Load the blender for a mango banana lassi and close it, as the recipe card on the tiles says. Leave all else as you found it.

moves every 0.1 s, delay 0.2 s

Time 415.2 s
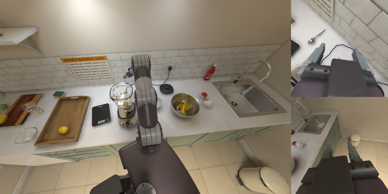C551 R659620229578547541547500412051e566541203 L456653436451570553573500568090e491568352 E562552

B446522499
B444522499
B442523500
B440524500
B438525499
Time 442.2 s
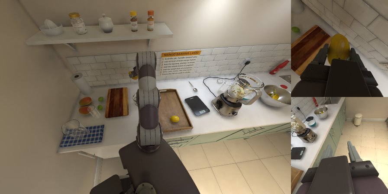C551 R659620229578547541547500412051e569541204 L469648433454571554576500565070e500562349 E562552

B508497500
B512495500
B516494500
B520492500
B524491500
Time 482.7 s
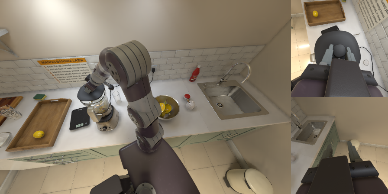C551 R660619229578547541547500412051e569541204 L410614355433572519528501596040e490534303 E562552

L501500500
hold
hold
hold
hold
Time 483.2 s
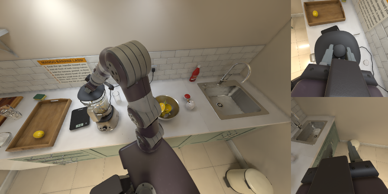C551 R660619229578547541547500412051e569541204 L410614355433572519528501596040e490534303 E562552

hold
hold
hold
hold
hold
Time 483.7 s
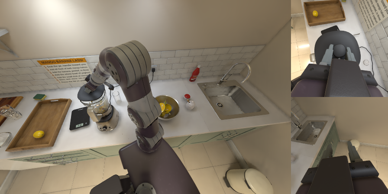C551 R660619229578547541547500412051e569541204 L410614355433572519528501596040e490534303 E562552

hold
hold
hold
hold
hold
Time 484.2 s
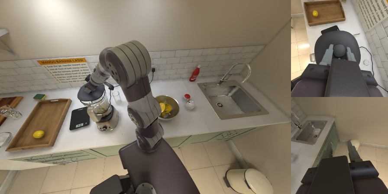C551 R660619229578547541547500412051e569541204 L410614355433572519528501596040e490534303 E562552

hold
hold
hold
hold
hold
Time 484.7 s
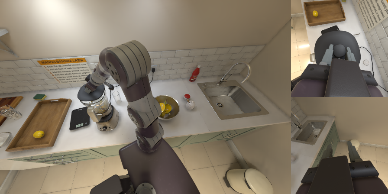C551 R660619229578547541547500412051e569541204 L410614355433572519528501596040e490534303 E562552

hold
hold
hold
hold
hold
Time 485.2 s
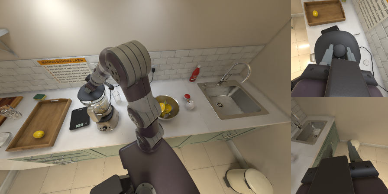C551 R660619229578547541547500412051e569541204 L410614355433572519528501596040e490534303 E562552

hold
hold
hold
hold
hold
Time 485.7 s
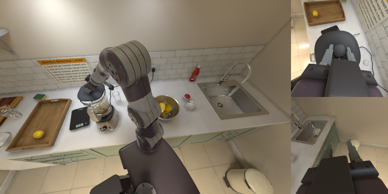C551 R660619229578547541547500412051e569541204 L410614355433572519528501596040e490534303 E562552

hold
hold
hold
hold
hold
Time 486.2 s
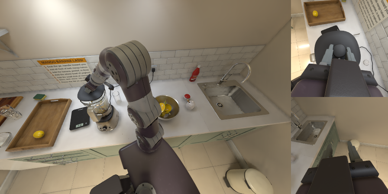C551 R660619229578547541547500412051e569541204 L410614355433572519528501596040e490534303 E562552

L498504499500499500500
L496508499
L497506499501499500500
hold
hold
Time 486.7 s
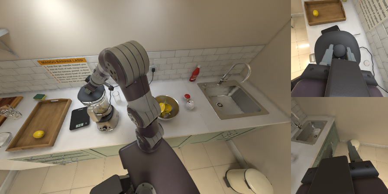C551 R659620229578547541547500412051e569541204 L409616355433572518527501596040e488535304 E562552

hold
hold
hold
L501501500
L501503500
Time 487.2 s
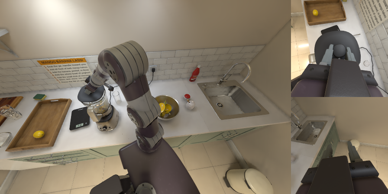C551 R659620229578547541547500412051e569541204 L408617355433572518526500596040e488535304 E562552

L500504499
L500504499
L501503499
L501503499
L501504499
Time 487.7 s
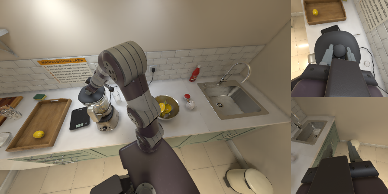C551 R660619229578547541547500412051e569541204 L408619355433572518526500596040e487536305 E562552

L501504500
L501504500
L501504499
L501499499
hold
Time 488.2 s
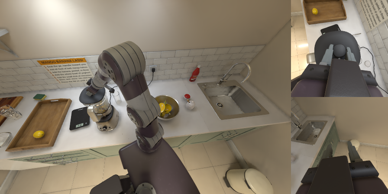C551 R659620229578547541547500412051e569541204 L408621355433572518526500596040e486536306 E562552

hold
L500499500
hold
hold
hold
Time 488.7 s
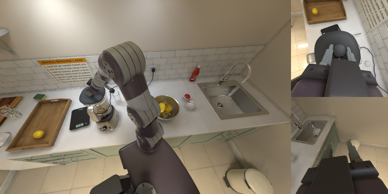C551 R660619229578547541547500412051e569541204 L408621355433572518526500596040e486536306 E562552

hold
hold
hold
hold
hold
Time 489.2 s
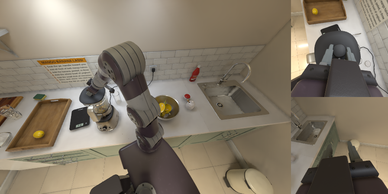C551 R659619229578547541547500412051e569541204 L408621355433572518526500596040e486536306 E562552

hold
hold
hold
hold
hold
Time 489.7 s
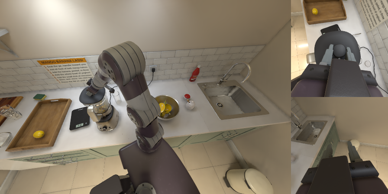C551 R659619229578547541547500412051e569541204 L408621355433572518526500596040e486536306 E562552

hold
hold
hold
hold
hold
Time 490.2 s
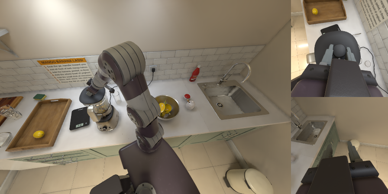C551 R659619229578547541547500412051e569541204 L408621355433572518526500596040e486536306 E562552

hold
hold
hold
hold
hold
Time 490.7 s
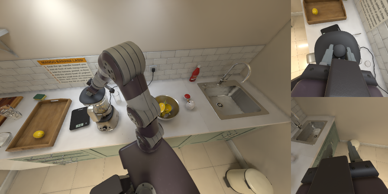C551 R659619229578547541547500412051e569541204 L408621355433572518526500596040e486536306 E562552

hold
hold
hold
hold
hold
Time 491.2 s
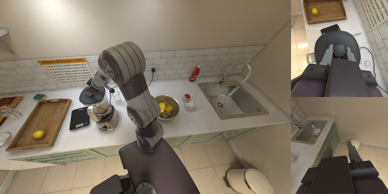C551 R659619229578547541547500412051e569541204 L408621355433572518526500596040e486536306 E562552

hold
hold
hold
hold
hold
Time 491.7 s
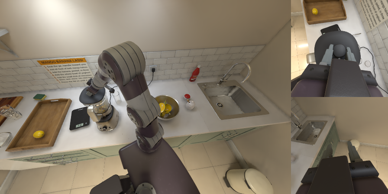C551 R659619229578547541547500412051e569541204 L408621355433572518526500596040e486536306 E562552

hold
hold
L500502499
L500505499
L500507499
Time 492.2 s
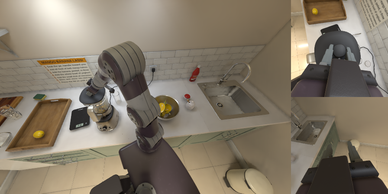C551 R659619229578547541547500412051e569541204 L408621355433572518526500596040e486536306 E562552

L500508499
L500509500
hold
L500509499
L500510499
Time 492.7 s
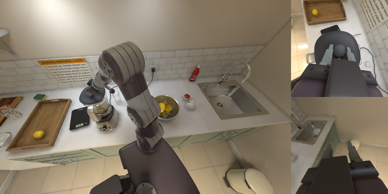C551 R659620229578547541547500412051e569541205 L408622355432571519526500596040e485537307 E562552

hold
hold
hold
hold
hold
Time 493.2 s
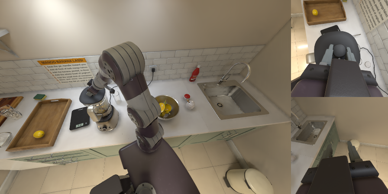C551 R659620229578547541547500412051e569541205 L408622355432570519526500596040e485537307 E562552

hold
hold
hold
hold
hold
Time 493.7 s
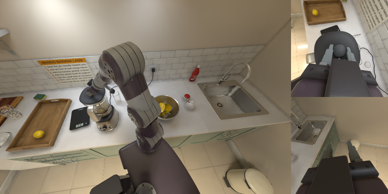C551 R659620229578547541547500412051e569541205 L408622355431570519526500596040e485537307 E562552

hold
hold
hold
hold
hold
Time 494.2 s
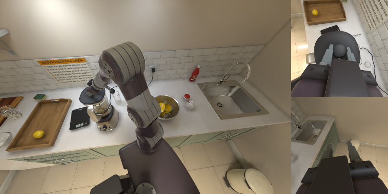C551 R659620229578547541547500412051e569541205 L408622355431570519526500596040e485537307 E562552

hold
hold
hold
hold
hold
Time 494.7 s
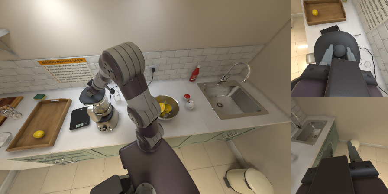C551 R659620229578547541547500412051e569541205 L408622355431570519526500596040e485537307 E562552

hold
hold
hold
hold
hold
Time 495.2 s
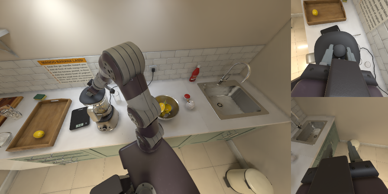C551 R659620229578547541547500412051e569541205 L408622355431570519526500596040e485537307 E562552

hold
hold
hold
hold
hold
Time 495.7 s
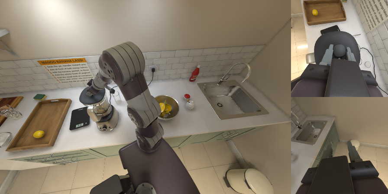C551 R659620229578547541547500412051e569541205 L408622355431570519526500596040e485537307 E562552

hold
hold
hold
hold
L499503500499500499532
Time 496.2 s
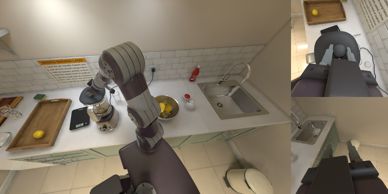C551 R659620229578547541547500412051e569541205 L408622355431570519526500596040e485537307 E562552

L500506500499500498500
hold
L501501499
L502490498
L505477499500500499500
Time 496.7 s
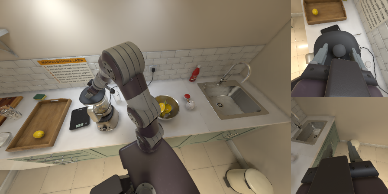C551 R659619229578547541547500412051e569541204 L408623355432571518526500596072e485537307 E562552

L515474503500502500500
L526480509500503500500
L538486515501505501500
L547491519501506501500
L550493521501507501500
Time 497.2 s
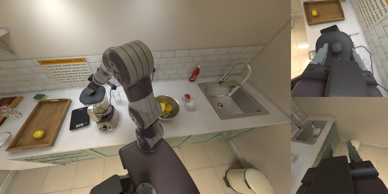C551 R660619229578547541547500412051e569541204 L415613357433572520529500596072e492534302 E562552

L550493522500507501500
L550493521500507501500
L546494519501507501500
L529497512
hold
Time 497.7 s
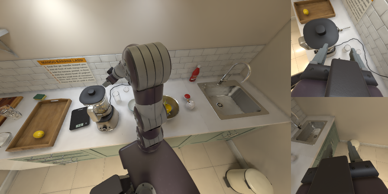C551 R659619229578547541547500412051e569541204 L441609368433569528540501592072e501532296 E562552

hold
hold
hold
hold
hold
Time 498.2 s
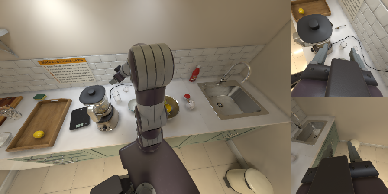C551 R659619229578547541547500412051e569541204 L448608371434569531543500590072e502532296 E562552

hold
hold
hold
hold
hold
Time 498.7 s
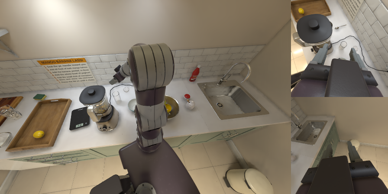C551 R659620229578547541547500412051e569541204 L448608371434569531543500590072e502532296 E562552

hold
hold
hold
hold
hold
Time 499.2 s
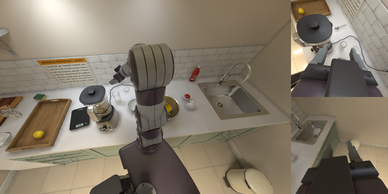C551 R659620229578547541547500412051e569541204 L448608371434569531543500590072e502532296 E562552

hold
hold
hold
hold
hold
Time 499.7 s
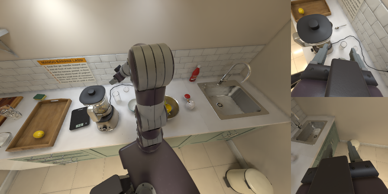C551 R659620229578547541547500412051e569541204 L448608371434569531543500590072e502532296 E562552

hold
hold
hold
hold
hold
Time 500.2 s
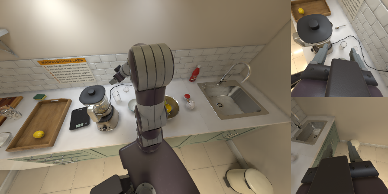C551 R659620229578547541547500412051e569541204 L448608371434569531543500590072e502532296 E562552

hold
hold
hold
hold
hold
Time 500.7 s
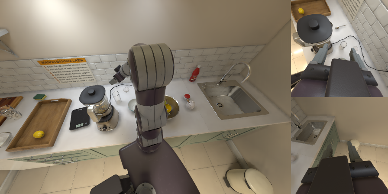C551 R659620229578547541547500412051e569541204 L448608371434569531543500590072e502532296 E562552

hold
hold
hold
hold
hold
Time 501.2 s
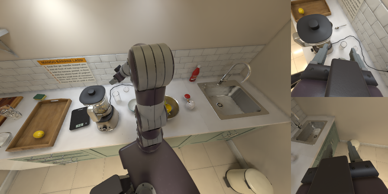C551 R659620229578547541547500412051e569541204 L448608371434569531543500590072e502532296 E562552

hold
hold
hold
hold
hold
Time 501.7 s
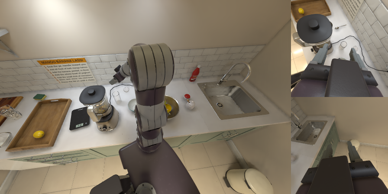C551 R659620229578547541547500412051e569541204 L448608371434569531543500590072e502532296 E562552

hold
hold
hold
hold
hold
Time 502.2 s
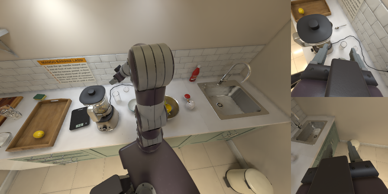C551 R659620229578547541547500412051e569541204 L448608371434569531543500590072e502532296 E562552

hold
hold
hold
hold
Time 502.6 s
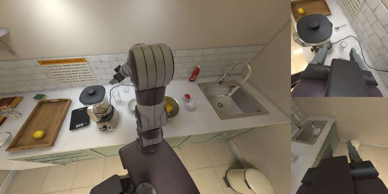C551 R659620229578547541547500412051e569541204 L448608371434569531543500590072e502532296 E562552

hold
hold
hold
hold
hold
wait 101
done
